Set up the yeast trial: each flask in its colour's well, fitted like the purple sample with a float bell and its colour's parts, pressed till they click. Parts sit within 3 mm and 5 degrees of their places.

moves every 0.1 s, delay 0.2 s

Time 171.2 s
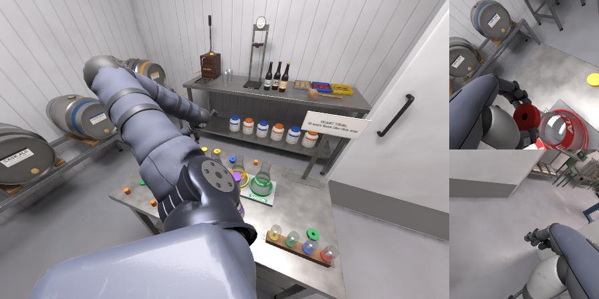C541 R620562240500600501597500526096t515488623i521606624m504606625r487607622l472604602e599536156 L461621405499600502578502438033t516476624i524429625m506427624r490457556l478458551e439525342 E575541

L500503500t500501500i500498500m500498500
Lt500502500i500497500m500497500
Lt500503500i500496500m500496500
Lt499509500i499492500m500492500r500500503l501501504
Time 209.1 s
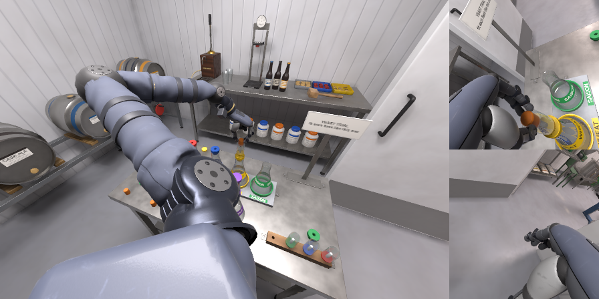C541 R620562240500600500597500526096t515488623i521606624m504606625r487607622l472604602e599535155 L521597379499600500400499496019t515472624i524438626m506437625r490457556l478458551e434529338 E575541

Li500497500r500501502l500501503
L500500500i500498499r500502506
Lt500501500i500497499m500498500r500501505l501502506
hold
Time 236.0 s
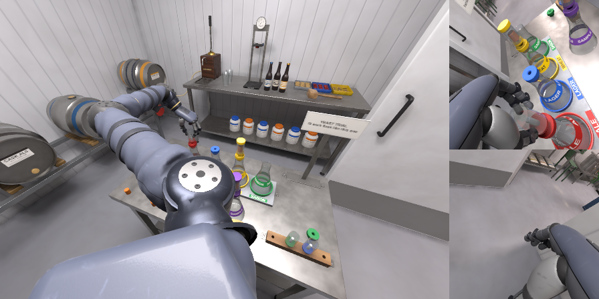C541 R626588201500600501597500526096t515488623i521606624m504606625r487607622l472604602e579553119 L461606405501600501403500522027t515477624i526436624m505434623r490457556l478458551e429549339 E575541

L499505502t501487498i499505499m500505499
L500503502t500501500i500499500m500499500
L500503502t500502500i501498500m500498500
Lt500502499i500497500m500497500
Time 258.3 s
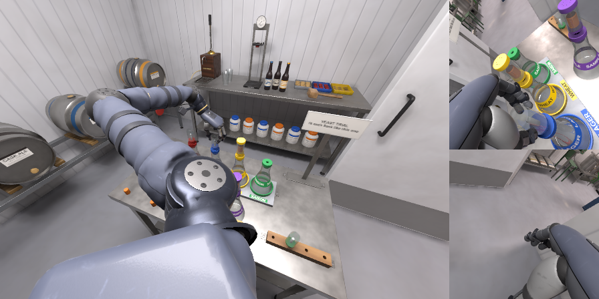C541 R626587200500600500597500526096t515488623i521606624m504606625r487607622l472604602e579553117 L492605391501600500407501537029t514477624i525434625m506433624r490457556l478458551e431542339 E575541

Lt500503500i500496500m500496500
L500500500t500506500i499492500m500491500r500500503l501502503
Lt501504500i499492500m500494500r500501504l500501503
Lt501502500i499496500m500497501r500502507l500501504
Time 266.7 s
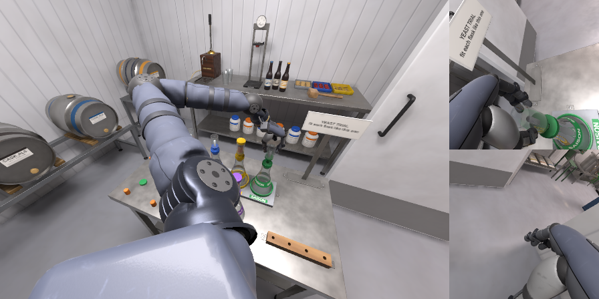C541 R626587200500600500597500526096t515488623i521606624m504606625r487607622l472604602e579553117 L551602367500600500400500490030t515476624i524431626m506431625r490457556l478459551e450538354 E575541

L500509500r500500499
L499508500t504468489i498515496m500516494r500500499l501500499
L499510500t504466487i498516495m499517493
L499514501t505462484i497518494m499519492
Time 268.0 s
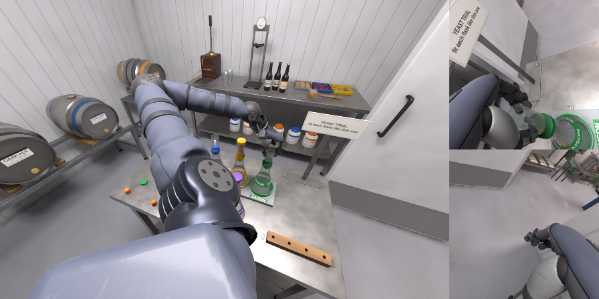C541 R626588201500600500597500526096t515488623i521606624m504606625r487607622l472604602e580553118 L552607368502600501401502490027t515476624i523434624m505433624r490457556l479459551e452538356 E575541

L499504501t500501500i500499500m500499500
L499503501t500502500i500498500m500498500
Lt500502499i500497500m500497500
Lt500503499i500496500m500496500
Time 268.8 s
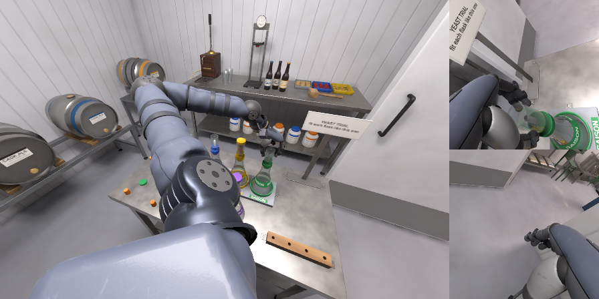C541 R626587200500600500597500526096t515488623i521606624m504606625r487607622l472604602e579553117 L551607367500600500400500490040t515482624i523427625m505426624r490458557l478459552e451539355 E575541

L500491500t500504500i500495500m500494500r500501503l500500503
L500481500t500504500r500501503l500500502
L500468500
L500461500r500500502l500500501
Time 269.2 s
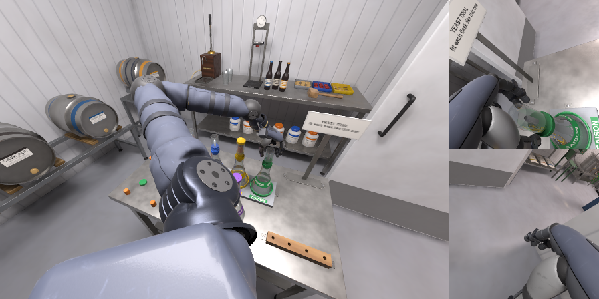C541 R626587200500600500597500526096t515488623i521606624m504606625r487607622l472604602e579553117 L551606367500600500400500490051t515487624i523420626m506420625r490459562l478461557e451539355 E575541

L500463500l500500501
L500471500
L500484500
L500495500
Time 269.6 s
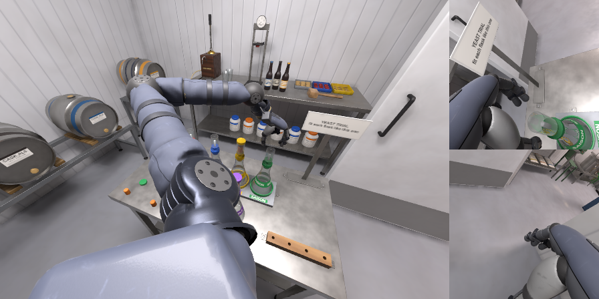C541 R626587200500600500597500526096t515488623i521606624m504606625r487607622l472604602e579553117 L551591367500600500400500490056t515489624i523418625m506417625r490460565l478461559e449538353 E575541

hold
hold
B500500503
B500500512
B500500526
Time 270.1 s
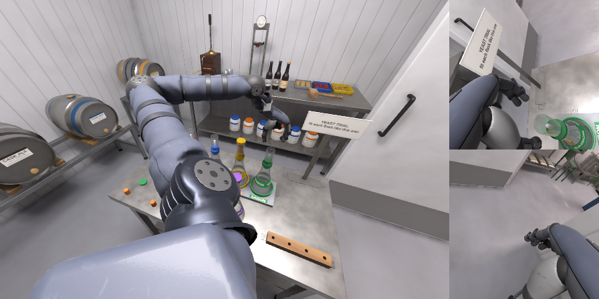C541 R626587200500600500597500526096t515488623i521606624m504606625r487607622l472604602e579553117 L551587367500600500400500490056t515489624i523418625m506417625r490460566l478461559e449538353 E575541

L499500501 B500500540
R499500502 L498500502 B500500552
B500500561
R500500502 B500500568
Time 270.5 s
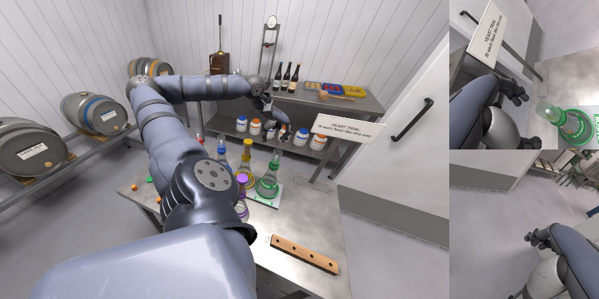C541 R626588200500600500597500526096t515488623i521606624m504606625r487607622l472604602e579553117 L551587367500600500400500490056t515489624i523418625m506417625r490460566l478461559e449538354 E575541

L499500500 B500500573
B500500577
L499500500 B500500577
R499499500 B500500574
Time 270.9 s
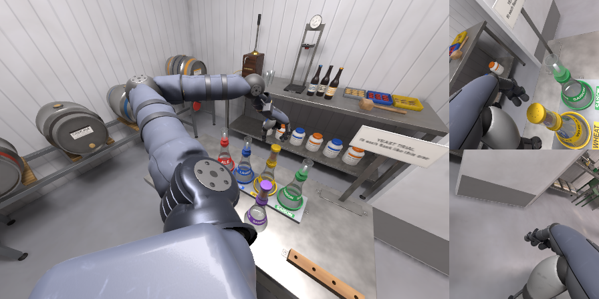C541 R626588201500600500597500526096t515488623i521606624m504606625r487607622l472604602e579553117 L551587367500600500400500490056t515489624i523418625m506417625r490460566l478461559e449538353 E575541

B500500569
B500500562
B500500552
L501500499 B500500540
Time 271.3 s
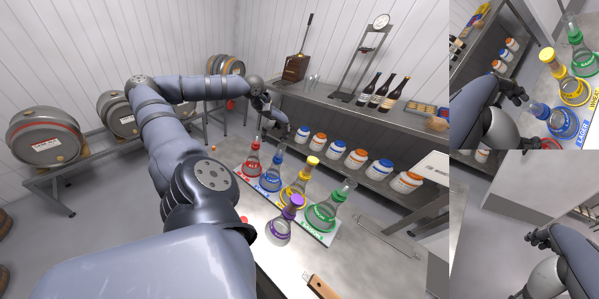C541 R626587201500600500597500526096t515488623i521606624m504606625r487607622l472604602e580553117 L551587367500600500400500490056t515489624i523418625m506417625r490460566l478461559e449538353 E575541

R500500498 B500500528
B500500515
R500500498 L502499498
hold
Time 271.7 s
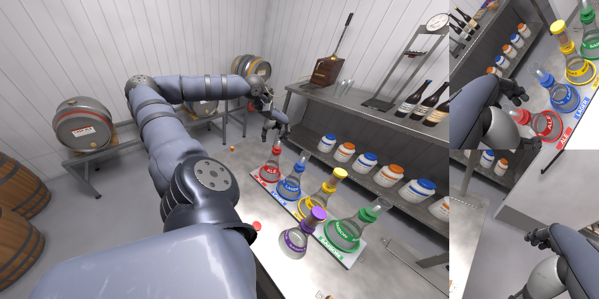C541 R626587201500600500597500526096t515488623i521606624m504606625r487607622l472604602e580553118 L551587367500600500400500490056t515489624i523418625m506417625r490460566l478461559e448538352 E575541

L501500499
hold
hold
hold
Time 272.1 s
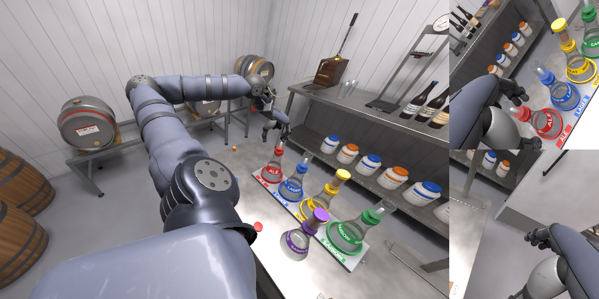C541 R626587200500600500597500526096t515488623i521606624m504606625r487607622l472604602e579553117 L551587367500600500400500490056t515489624i523418625m506417625r490460566l478461559e449538353 E575541

E490502
E464508
E431515
E402521
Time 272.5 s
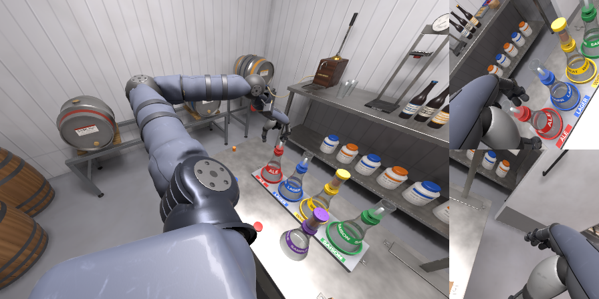C541 R626587201500600500596500526096t515488623i521606624m504606625r487607622l472604602e580553117 L550587367500600500401500489056t515489624i523418625m506417625r490460566l478461559e448538353 E574541

E389523
E396521
E423516
hold
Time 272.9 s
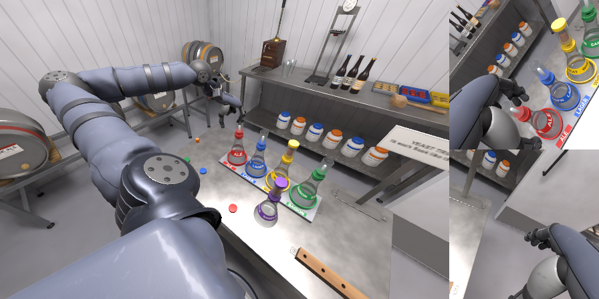C545 R628586246500600500582500557096t515488623i521606624m504606625r487607622l472604602e613551151 L501586376500600500410500456056t515489624i523418625m506417625r490460566l478461559e409536328 E554545

hold
hold
hold
hold
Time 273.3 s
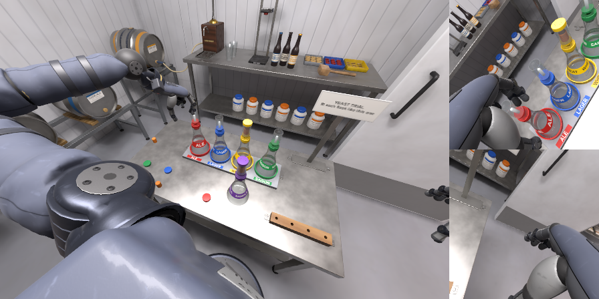C548 R620585279500600500564500577096t515488623i521606624m504606625r487607622l472604602e630550183 L463585372500600500424500435056t515489624i523418625m506417625r490460566l478461559e387535302 E539548

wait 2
L493504503t500495500i500505500m500505500
L484509507500499500500
L474517512500494500500t500495500i500505500
L467524516500488500500t500499500i501500500m500500501
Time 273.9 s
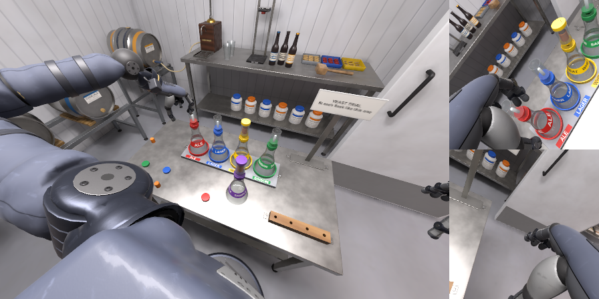C548 R620585279500600500564500577096t515488623i521606624m504606625r487607622l472604602e630550184 L461585372500600500425500434054t515488624i523419625m506418625r490460566l478461559e386535301 E539548

L464529519500485500500t501489499i500505500m500505500r500500499l501500499
L464531521501484500500t500498500i500502500m500503500r500500501l501500500
L464533523500483500500t501486498i499507499m500508498r500500499l500500499
L465534524500483500500t499503500i500499500m501500500r500500501l500500501
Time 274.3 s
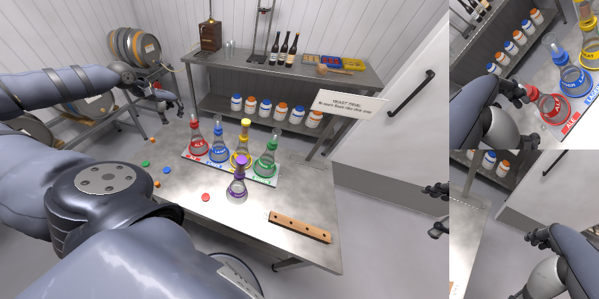C548 R620585279500600500564500577096t515488623i521606624m504606625r487607622l472604602e630550184 L448594379500600500435500424044t515482624i524423625m506423626r490460566l478461559e386534298 E539548

L466535524500483501500m500498500
L466534524501483501500m500497501
L466533524501483501500
L466533525501484500500
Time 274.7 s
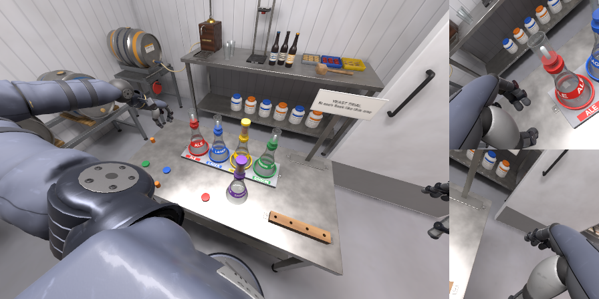C548 R620585279500600500564500577096t515488623i521606624m504606625r487607622l472604602e630550184 L433609389500600499456500410038t515479624i523426625m507426625r490460566l479461559e387534301 E539548

L466533526500484500500
L465532526500484500500
L465531525500484501500
L464530525501484501500
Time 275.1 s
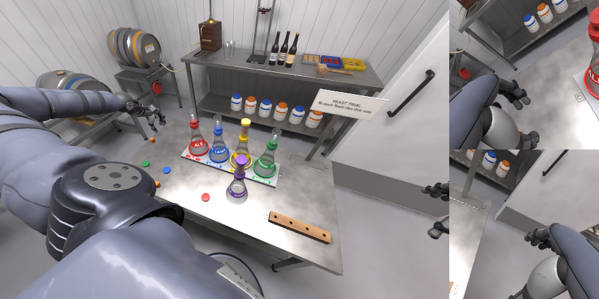C548 R620585279500600500564500577096t515488623i521606624m504606625r487607622l472604602e630550184 L419623400501600500479500402041t515481624i524425625m506425625r490460566l479461560e390538309 E539548

L464530525501484501500
L464531525500484500500
L467531523500485500500
L472531519501486501500
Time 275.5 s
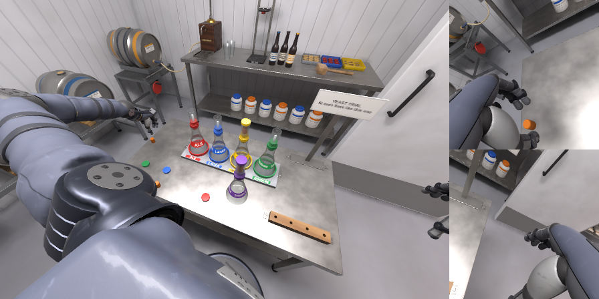C548 R620585279500600500564500577096t515488623i521606624m504606625r487607622l472604602e630550184 L403636410500600500502500400041t515481624i524425625m506425625r490460566l479461560e395546319 E539548

L481527513501488501500
L490520507500492500500
L496511502500496500500
hold
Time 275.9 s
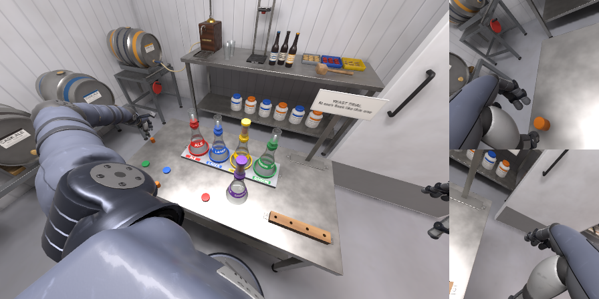C548 R620585279500600500564500577096t515488623i521606624m504606625r487607622l472604602e630550184 L392649418500600500522500403042t515481624i524425625m506425625r490460566l479461560e402558327 E539548

L500500500
hold
L501501501
L500508500
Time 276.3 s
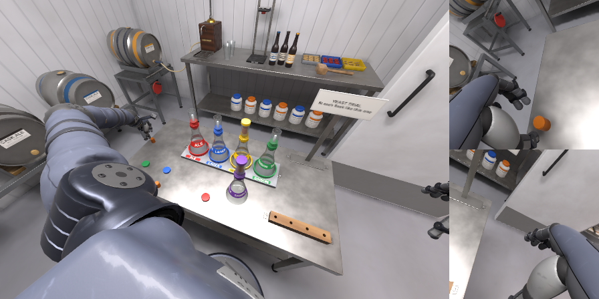C548 R620585279500600500564500577096t515488623i521606624m504606625r487607622l472604602e630550184 L391652419500600500526500403042t515481624i524425625m506425625r490460566l479461560e404560329 E539548

L500515500t500498500i500502500m500502500
L500520500t501496500i500501500r500500499l500500499
L500520500t500497500i500502500m500503500r500499500l500501500
L500517500t500490500i500510500m500511500
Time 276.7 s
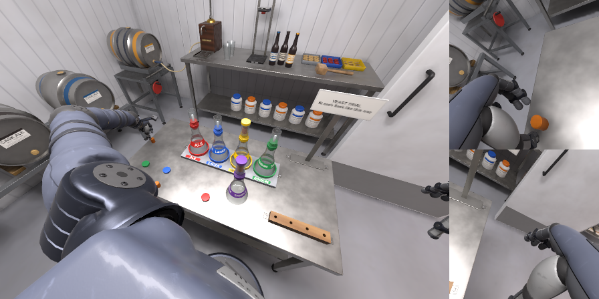C548 R620585279500600500564500577096t515488623i521606624m504606625r487607622l472604602e630550184 L391655419500600500526500403041t515481624i524425625m506425625r490460566l479461560e405563330 E539548

L499511500t500490500i500511500m500512500
L500505500t500490500i500511500m500508500
Lt500497500i500505500m500505500l500499500
Lt500501500i500499500m500502499
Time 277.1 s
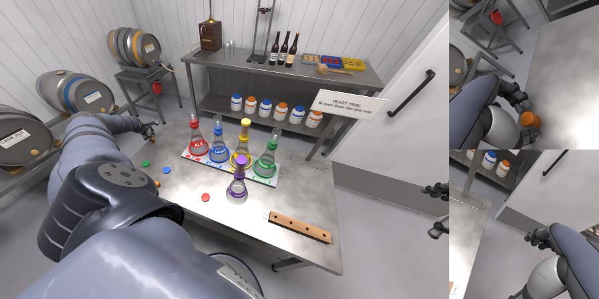C548 R620585279500600500564500577096t515488623i521606624m504606625r487607622l472604602e630550184 L391662419500600500526500403022t515472624i524434625m506435626r490459566l479462560e409569331 E539548

Lt501496498i499501499m500503498r500500499l500499499
Lt501491498i499503499m500504498r500500497l501500497
Lt501492498m500503499l501500497
L500498500t500494499i500502499r500500497
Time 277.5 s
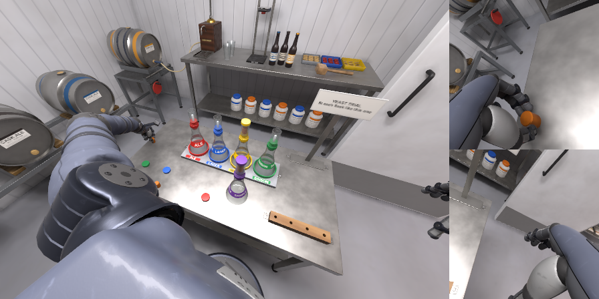C548 R620585279500600500564500577096t515488623i521606624m504606625r487607622l472604602e630550184 L391662419500600500526500403019t515471624i524437625m506438625r490459566l478461560e409569331 E539548

L500490500i500503499m500504499r500500497l501500498
L501480500500500501500l500500498
L505468500t500493498i500504499m500505498r500500497l500500498
L512460500500502500500l500500498
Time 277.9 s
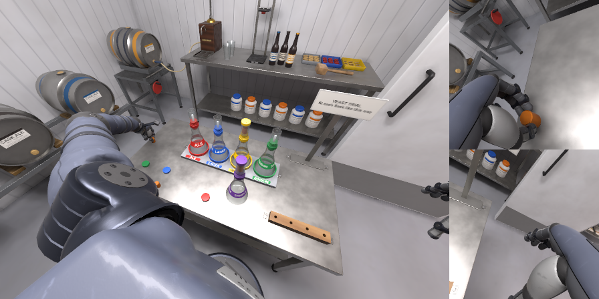C548 R620585279500600500564500577096t515488623i521606624m504606625r487607622l472604602e630550184 L391661419500600500526500403017t515470624i524437625m506438625r490459562l479461556e408567331 E539548

L519455500500503500500t500492498r500500497l500499498
L526454500500503500500t500491498l500499498
L530455500500503500500t500490497i499504499m499505498r499499498l500499498
L532457498499504499500t500489497m499506498r499499498
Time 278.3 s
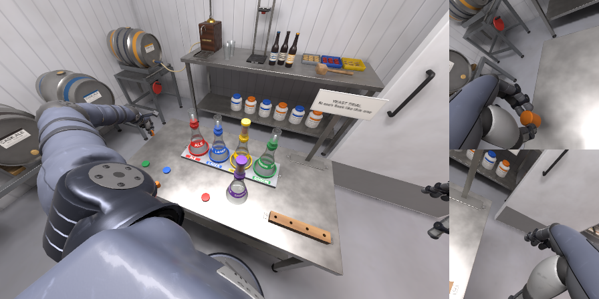C548 R620585279500600500564500577096t515488623i521606624m504606625r487607622l472604602e630550184 L395645419499600500524500403017t515470624i524438625m507438625r491459559l479460554e402556327 E539548

L533458497499504499500i499505499l500499499
L534459496500503500500m500506498r500499499l500499499
L535460495500503500500e493496491
L535461493500503500500
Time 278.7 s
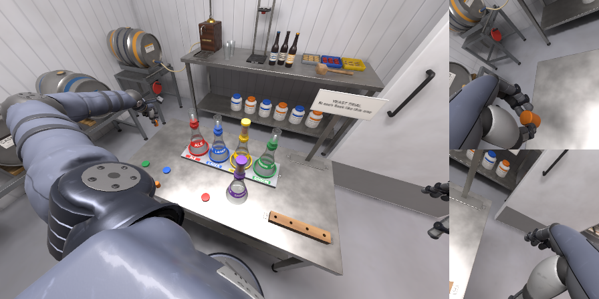C548 R620585279500600500564500577096t515488623i521606624m504606625r487607622l472604602e630550184 L409627418500600500519500402016t515469624i524438625m506438625r490459557l478459552e397549321 E539548

L536461492500503499500
L537463491499503500500
L538464490499503500500
L540466489499503500500
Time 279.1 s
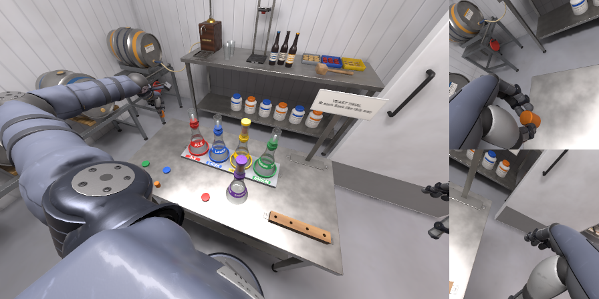C548 R620585279500600500564500577096t515488623i521606624m504606625r487607622l472604602e630550184 L424609415499600501515501401016t515469624i524438625m506438625r490458556l478458551e395547318 E539548

L541468487500503499500
L542471485500503499500
L543474483500503500500
L544478482500503500500
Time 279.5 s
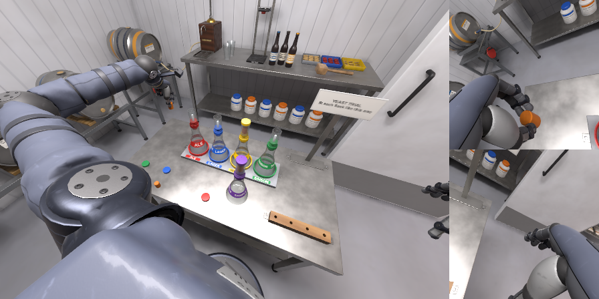C548 R620585279500600500564500577096t515488623i521606624m504606625r487607622l472604602e630550184 L440595410499600500510500401016t515469624i524438625m506438625r490458556l478458551e396548320 E539548

L541486483
L536494484499501500500
L525504488499501500500
L513509493
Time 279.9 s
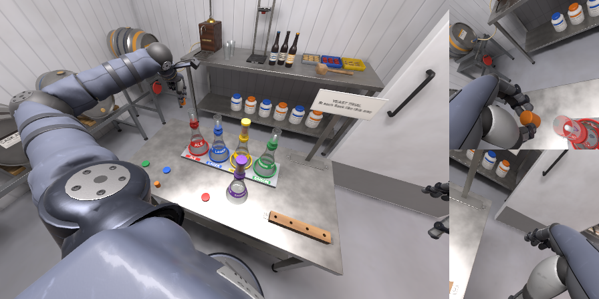C548 R620585279500600500564500577096t515488623i521606624m504606625r487607622l472604602e630550184 L456586404500600501507501400016t515469624i524438625m506438625r490458556l478458551e400550325 E539548

L504508497
hold
hold
L500500500
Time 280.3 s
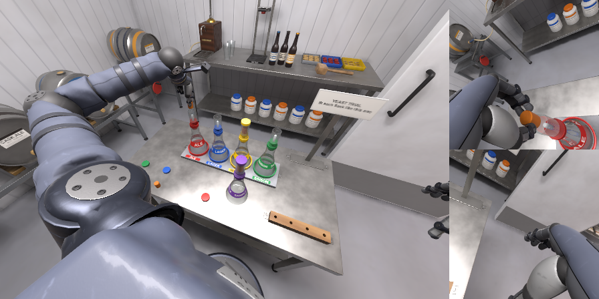C548 R620585279500600500564500577096t515488623i521606624m504606625r487607622l472604602e630550184 L465588399499600500506500400016t515469624i524438625m506438625r490458556l478458551e402551327 E539548

L500501500
L500506500
L500511499
L500513499
L500512500
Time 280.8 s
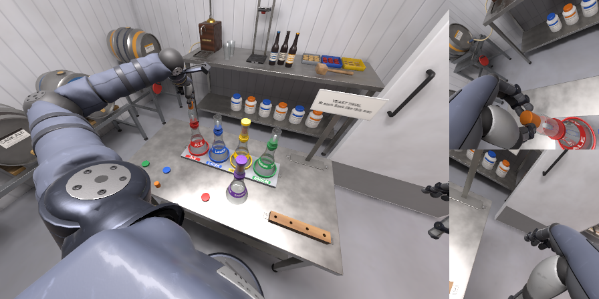C548 R620585279500600500564500577096t515488623i521606624m504606625r487607622l472604602e630550184 L465589399500600500506500400016t515469624i524438625m506438625r490458556l478458551e402551327 E539548

L500509500
L500506500t501493498i499504499m500505498r500499499
Lt500498500i500501500m500502500r500499500
Lt500501500i500499500m500499500r500501500
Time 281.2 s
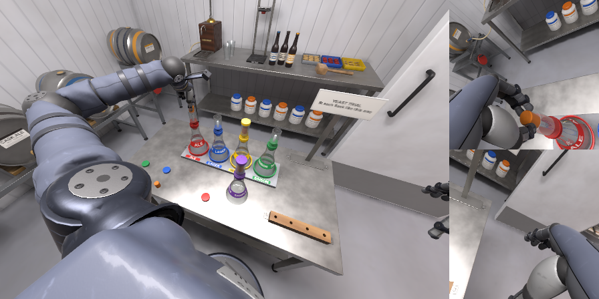C548 R620585279500600500564500577096t515488623i521606624m504606625r487607622l472604602e630550184 L466594399500600500506500400016t515469624i524438625m506438625r490458556l478458551e402551327 E539548

Lt500502500i500498500m500498500r500501500
Li500498500m500498500
hold
Lt500502500i500498500m500498500
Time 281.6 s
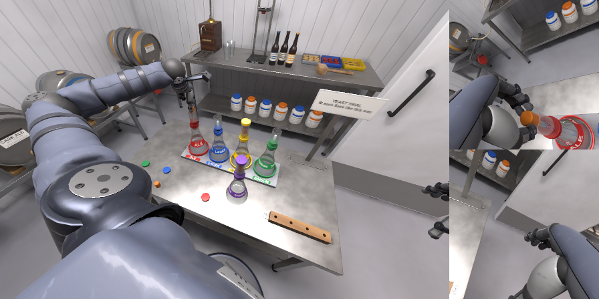C548 R620585279500600500564500577096t515488623i521606624m504606625r487607622l472604602e630550184 L466595399500600500506500400019t515471624i524437625m506437626r490458556l478458551e402551327 E539548

Li500497500m500496500r500501504l500501501
Ll501502505
Lr500501507l500501504
Lt500504500i500496500m500496499l500501503
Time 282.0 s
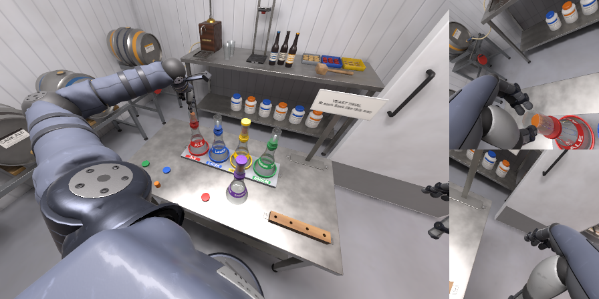C548 R620585279500600500564500577096t515488623i521606624m504606625r487607622l472604602e630550184 L466595399500600500506500400024t515473624i524434625m506434626r490459557l478459551e402551327 E539548

Lr500500504l500500502
Li500497500r500500502
Lm500499500r500500502l500500502
hold
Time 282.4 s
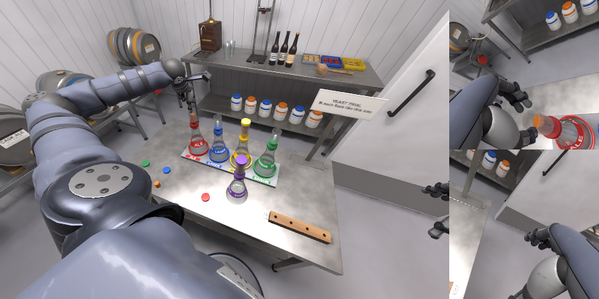C548 R620585279500600500564500577096t515488623i521606624m504606625r487607622l472604602e630550184 L466595399500600500506500400031t515476624i524430625m506429625r490460564l478460556e402551327 E539548

Ll500500502
hold
Ll501500501
hold
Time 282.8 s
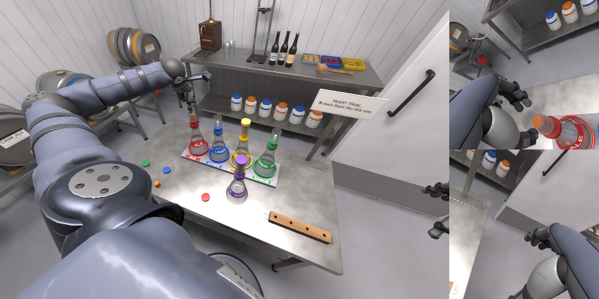C548 R620585279500600500564500577096t515488623i521606624m504606625r487607622l472604602e630550184 L466594399500600500506500400033t515477624i524429625m506429625r490460566l478460558e402551327 E539548

Ll501501501
hold
hold
hold
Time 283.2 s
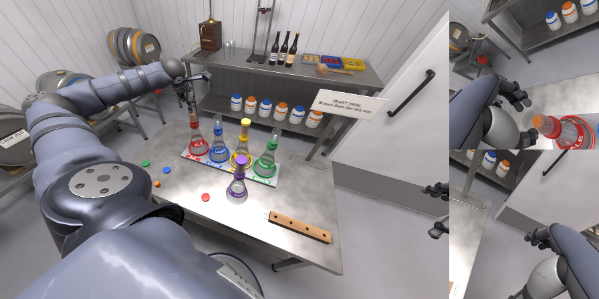C548 R620585279500600500564500577096t515488623i521606624m504606625r487607622l472604602e630550184 L466595399500600500506500400033t515477624i524429625m506429625r490460566l479461559e402551327 E539548

hold
hold
hold
hold
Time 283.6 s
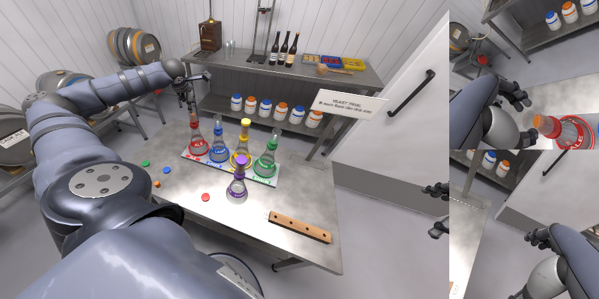C548 R620585279500600500564500577096t515488623i521606624m504606625r487607622l472604602e630550184 L466595399500600500506500400033t515477624i524429625m506429625r490460566l479461560e402551327 E539548

hold
L499500505497500499500t500507500i500493500m500494500
L499500510492500499500t500515500i500485500m500485500
L499502515488500499500t500518500i500482500m500482500
